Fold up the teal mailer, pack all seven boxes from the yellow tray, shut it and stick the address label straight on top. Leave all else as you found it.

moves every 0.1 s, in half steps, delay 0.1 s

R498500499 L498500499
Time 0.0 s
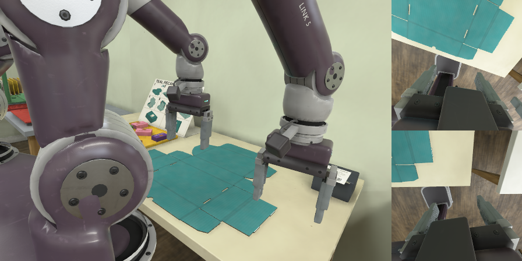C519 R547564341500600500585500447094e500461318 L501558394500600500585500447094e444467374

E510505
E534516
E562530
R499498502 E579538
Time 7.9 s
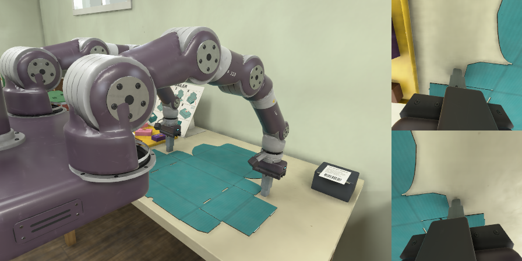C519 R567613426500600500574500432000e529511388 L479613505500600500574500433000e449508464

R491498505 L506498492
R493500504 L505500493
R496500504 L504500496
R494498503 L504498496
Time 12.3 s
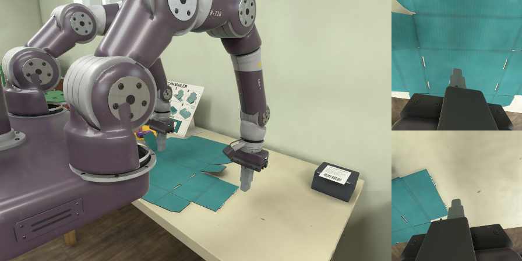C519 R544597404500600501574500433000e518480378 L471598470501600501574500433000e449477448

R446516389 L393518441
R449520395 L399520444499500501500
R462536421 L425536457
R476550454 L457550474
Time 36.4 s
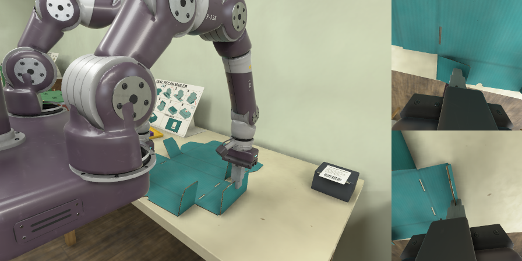C519 R539599413500600500580500440002e515483384 L460607432499600500580501440000e455479429

L503522497
L497506503
L480468516
L459428532
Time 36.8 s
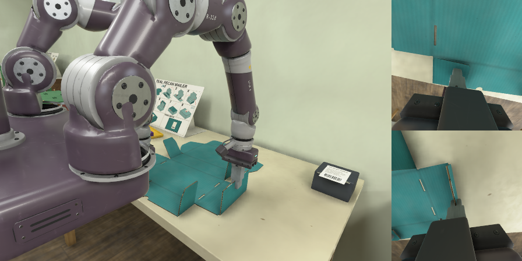C519 R539599413500600501580500440002e515483384 L461609433500600500580500440000e454483428

L437418547
L423434558
L426462576
L438486590
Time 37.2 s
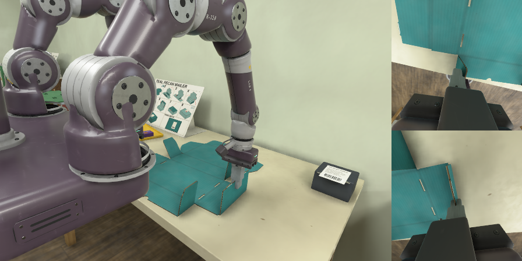C519 R539599413500600500580500440002e515483384 L448593444501600500580499440000e441468435

L457504578
L471510557
L480508549
L481508547
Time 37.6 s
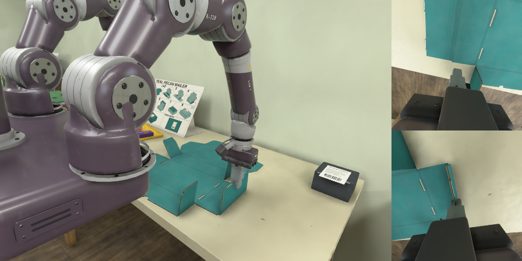C519 R539599413500600500580500440002e515483384 L440594459500600499580500440000e433468447

L479510557
L474518581
L470524604
L469528613501500501500
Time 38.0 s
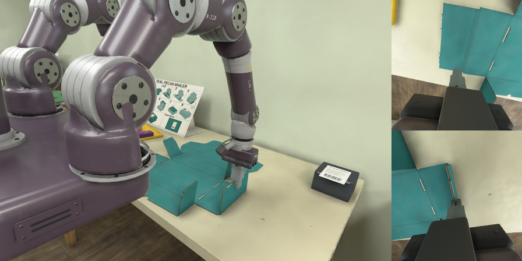C519 R539599413500600501580500440002e515483384 L436597474500600499580499440000e428472455

L470532604
L477546573
L487554542
L495544518
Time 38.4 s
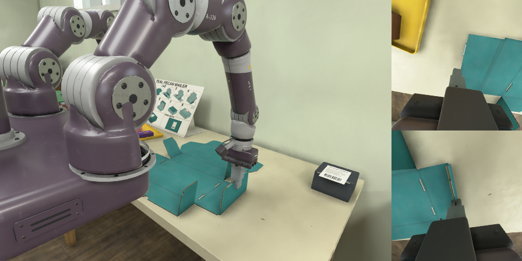C519 R539599413500600500580500440002e515483384 L431606493500600499580500440000e423483466

L498528504
L500518497
L501512499
L500512500
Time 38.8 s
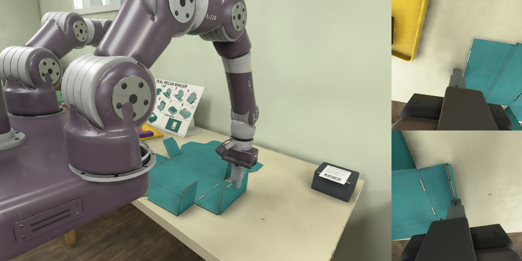C519 R539599413500600500580500440002e515483384 L430612495500600500580500440000e423490469

L499512499
hold
hold
R499504499 L500502497
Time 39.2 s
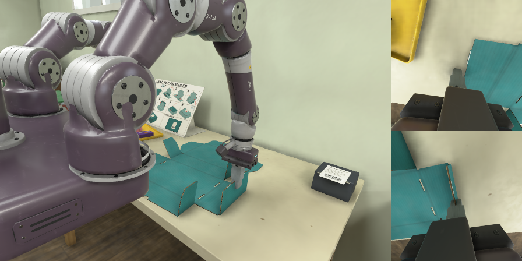C519 R539599413500600501580500440002e515483384 L430613495500600500580500440000e423491469

R499506499 L503498494
L506496492
L509498489
L509500492
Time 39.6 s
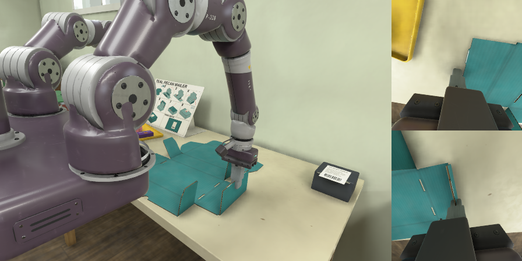C519 R539599413500600500580500440002e515483384 L431613494500600500580500440000e423491469

L507500493
L506500495
hold
L504496496
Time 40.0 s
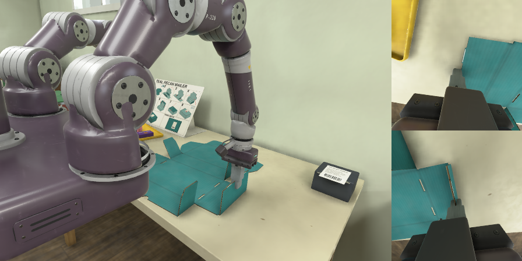C519 R539599413500600500580500440002e515483384 L432613493499600500580501440000e425490468

L504488496
L506474492
L509460489
L515454486
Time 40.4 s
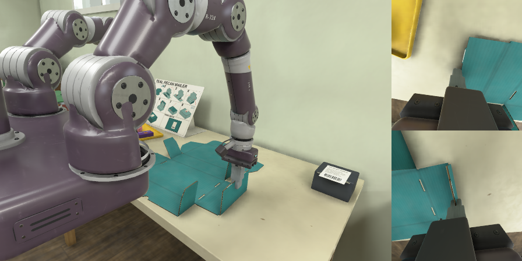C519 R539599413501600500580499440002e515483384 L433609492499600501580501440000e425488467

R497506500 L519454482
L528458477
L532462473
L538472468
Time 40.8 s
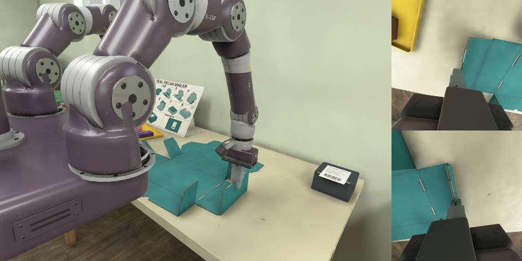C519 R539599413501600500580499440002e515483384 L437599489499600501580501440000e426479462

L544480465
L553488457
L558494454
L557506456
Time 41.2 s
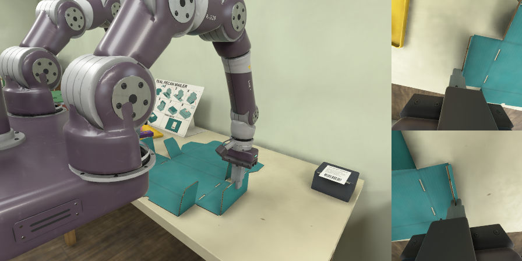C519 R539599413501600500580499440002e515483384 L447595482499600501580501440000e432474457

L553522460
L545534464
L536536472
L503514497
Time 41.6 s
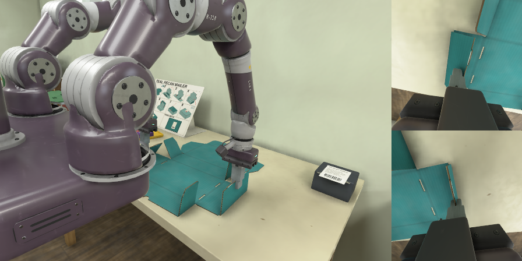C519 R539599413501600500580499440002e515483384 L458600474499600500580501440000e441477453

L465486524
L439476543
L427480554
L427480554
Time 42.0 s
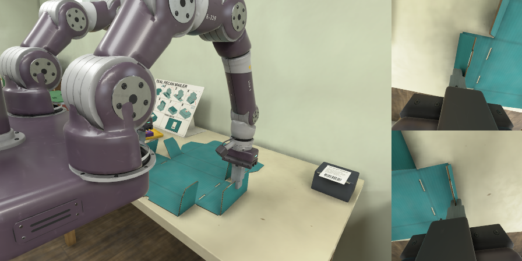C519 R539599413501600500580499440002e515483384 L450598480500600500580500440000e437476455

L439476546501500501514
R497500500 L465462524501500501509
R497496500 L493456504501500501540
R499496499 L516474488500500500540
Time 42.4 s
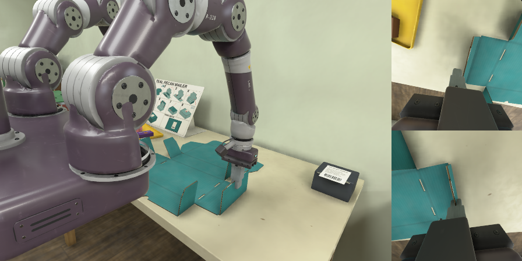C519 R539599413500600500580500440002e515483384 L440591487500600500580500440000e427473458

L526502478500500500540
L523532481500500500540
L518550487
L513544488
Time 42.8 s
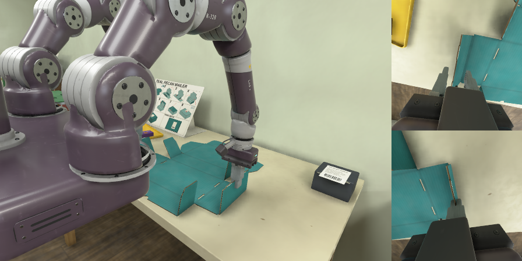C519 R539598413500600501580500440002e515482384 L445594484500600500580500440040e430472456

L516526485500500500472
L523508481
L526498478
L518496484
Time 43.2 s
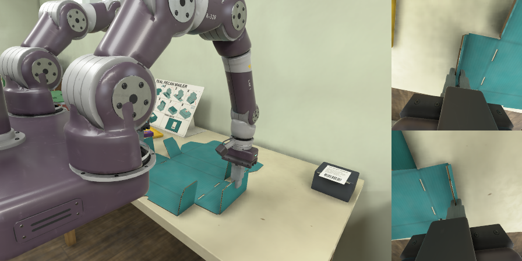C519 R539598413500600501580500440002e515482384 L449599481499600500580500440012e435477457

hold
hold
L499498499500500500488
hold
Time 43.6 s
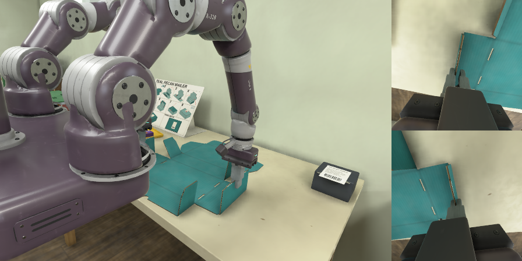C519 R539598413500600500580500440002e515482384 L450598479500600500580500440007e436477456

hold
hold
R499504499 L499500501499502499528
R499506499 L494500505499502499540
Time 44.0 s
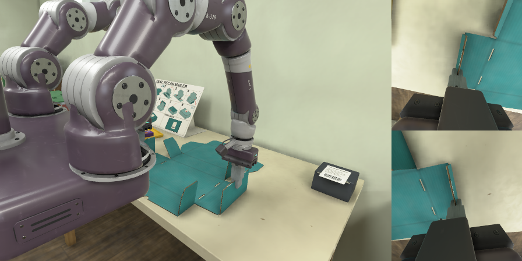C519 R539598413500600500580500440002e515482384 L450598479499600500580501440003e436477455

R499506499 L482498513500500500540
L474490522
L486458529500500500487
L508432539500500500462
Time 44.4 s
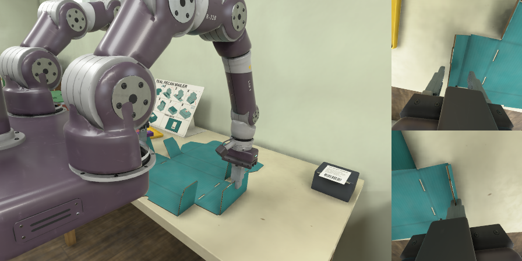C519 R539599413500600500580500440002e515483384 L447597483499600500580500440056e434477457

L545446551
L577476565500500500482
L589498564
L584512553
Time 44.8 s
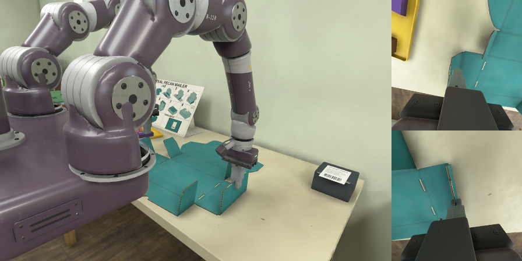C519 R539599413500600501580500440002e515483384 L458588495500600500580500440000e435475457

L574534533
L563552515
L548540496
L537516484
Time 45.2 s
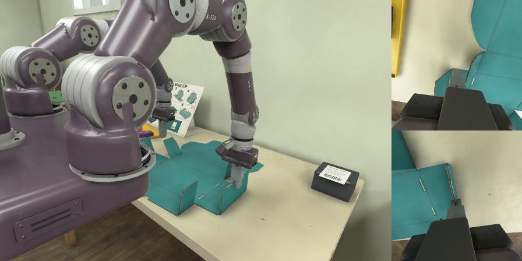C519 R539599413500600500580500440002e515483384 L473596501499600499580500440000e444488461

L531498477
L529492476
L541488468
L553488460
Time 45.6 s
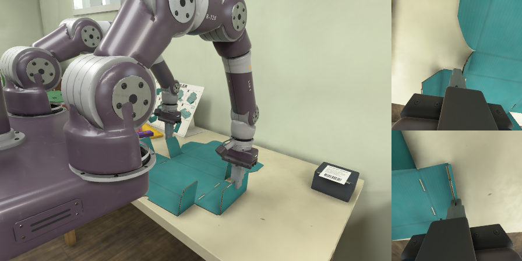C519 R539599413500600500580500440002e515483384 L480595497500600500580500440000e448490458

L555498457
L554514458
L548530461
L542540466
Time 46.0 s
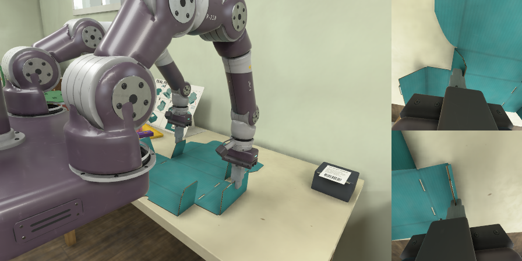C519 R539599413500600500580500440002e515483384 L492596488499600500580500440000e455491453

L534548474
L523552481
L513546488
L506536495
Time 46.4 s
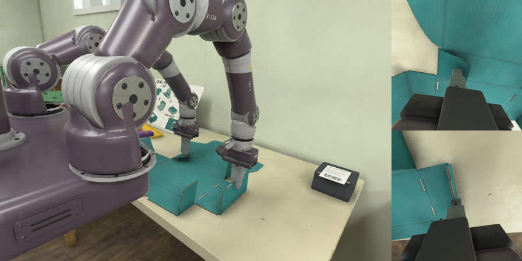C519 R539599413500600501580500440002e515483384 L498607483499600500580500440000e461499451

L501524499
L496508501
L480468513
L461430528
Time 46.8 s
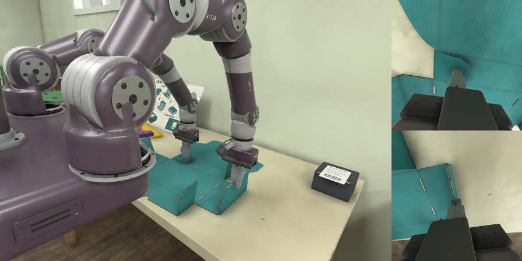C519 R539599413500600501580500440002e515483384 L498610482500600500580500440000e461504451

L442416543
L424428551500500500514
L408442542500500503506
R499504499 L396454526500500503508
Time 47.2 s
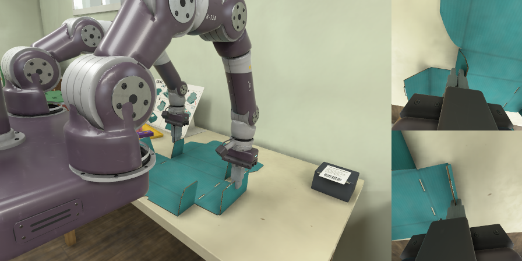C519 R539599413500600500580500440002e515483384 L485594492501600500580500440014e453490454

R499500499 L389466504
R499496499 L387474487500500500525
L386480471
L390488463500500503524
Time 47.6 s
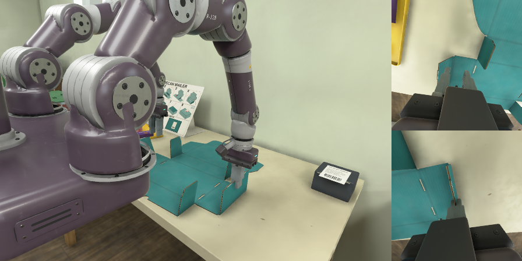C519 R539598413500600501580500440002e515483384 L462588492501600501580500440033e440477456

L407510461
L431532463499500501505
R501498499 L466546475
L495550486499500501478
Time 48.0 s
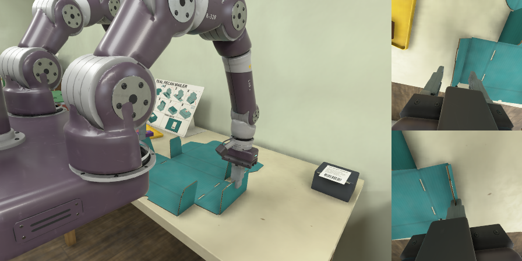C519 R539598413500600501580500440002e515482384 L445591485500600500580500440062e430472455

L512540486
L518524484501500501460
R499500499 L523508481503500500472
L526498476500500500487
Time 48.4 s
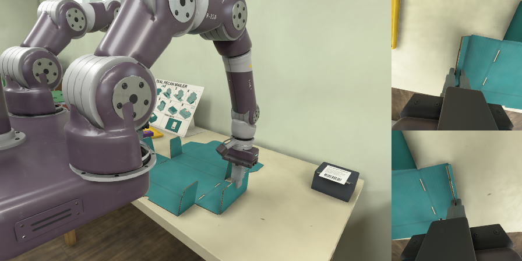C519 R539598413500600501580500440002e515482383 L448599482499600500580501440012e433477457

L518494484
hold
hold
hold
R493468504 L506468492
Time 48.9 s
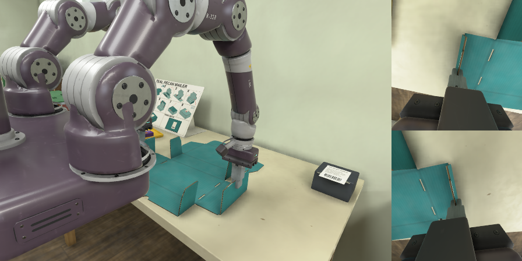C519 R539598413500600500580500440002e515482384 L451598479499600500580501440002e436477455

R484436509 L516436485
R472424517 L528426474
R462432527 L535432467
R452446536 L547444462
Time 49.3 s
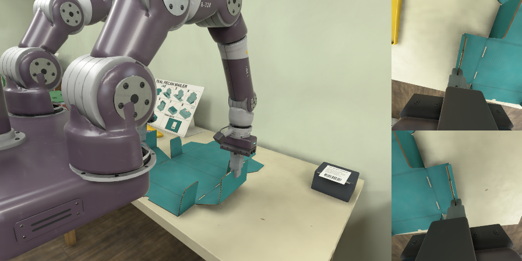C519 R537588415502600499580498440002e510475382 L454588477498600502580502440002e436469449

R443458542 L557458456
R436474548 L564476452
R437490550504500504528 L563490453496502496528
R459502532 L541502468
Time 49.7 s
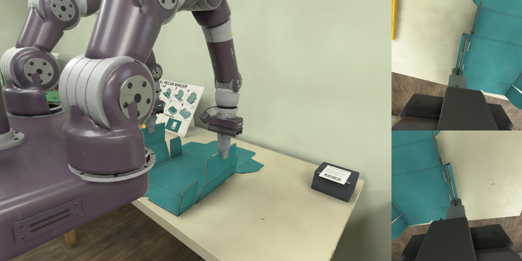C519 R526577423502600499580498440002e502468383 L464578469497600502580503441002e440463440

R482506513 L518506487
hold
R505496493501500501509 L493496501500500497509
R540498466 L458496528
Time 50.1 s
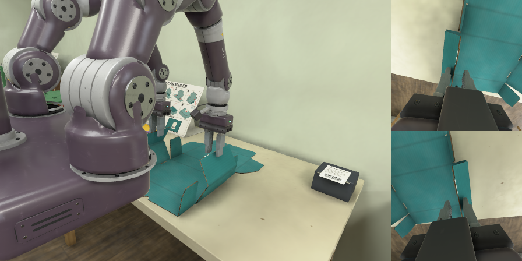C519 R521578427500600500580500440030e499469385 L470578465499600500580501440030e442463438

R576496438500500500506 L420496558499500499506
R588488419 L397488562
R574480412500496500493 L400480548500506500508
R524484420500478500500 L467480503503532492500
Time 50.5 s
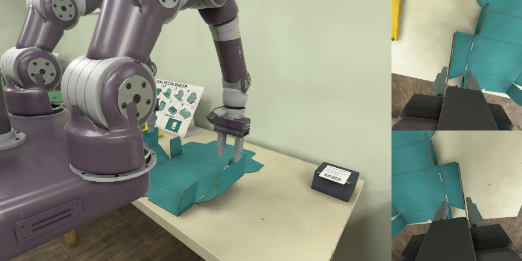C519 R534577416500600500580500440045e506467379 L456577475500600499580499440045e433461443

R474494431499456499493 L541488459505560482508
R451500439499446499500 L579498438504572478500
R447502443499444499492 L588504433502574476508
R445504447497444500500 L592516431502570476500
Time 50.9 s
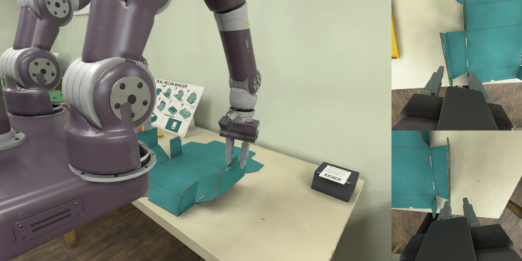C519 R533575401500600501593500463031e505462370 L459575470511599500553494416061e431458440

R445506450499444501494 L595528432502566476509
R444512457499444501500 L598536429501564477500
R442518467499444501494 L599538428501564477509
R437524476500444500500 L601538426502564476500
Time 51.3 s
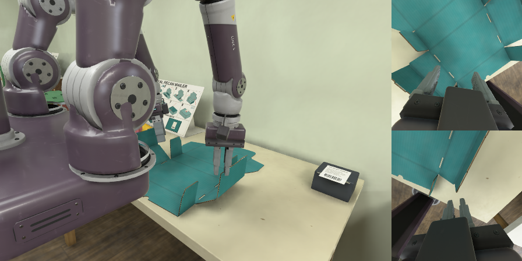C519 R522577391500600501600500504017e499458365 L479580456524597492505491401078e439465436

R436528483500446500497 L599540427502564476505e552556485
R435530486499446501500e490506510 L592550431502558479500e554566488
R438532489499446501495 L585564435501550480500
R442538493500450500500 L572582445499540484500
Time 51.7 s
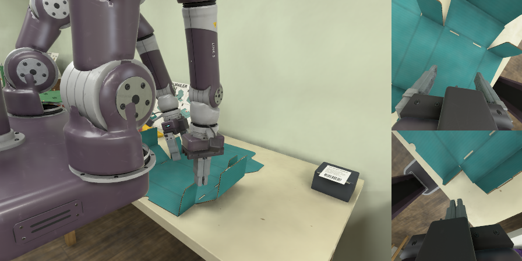C519 R508582386500600500590499544005e495459367 L499590441532593481459495409092e451477432

R450540499501458501500 L557590456500528489500
R463548504501466501500 L534570474500514492500
R474554510500472500500 L512540489
R478556515500476500500 L503520497
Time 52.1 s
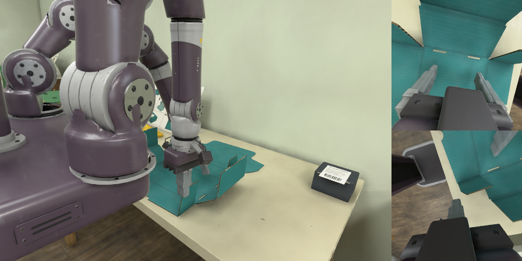C519 R498592386500600500571500571000e493465374 L511607432534590474440499420092e460495431

R482552516500482500500 L499516499
R491532511500490500500 L500514500
L500512500
R500502500
